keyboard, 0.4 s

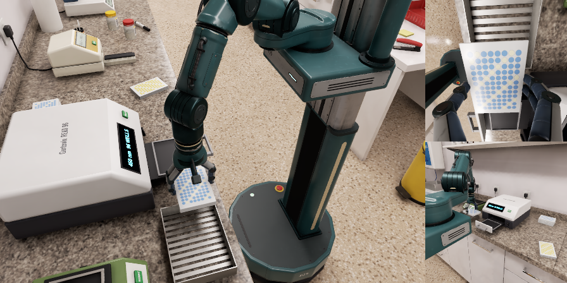R -52 596 503, 0 100 1, -96 0 -27, 81, tips 0 -48 123, 10 47 123, -10 47 123. Camera 702, 0 67 74, 100 0 0

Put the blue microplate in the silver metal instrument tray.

> d11 f16 s79 x15
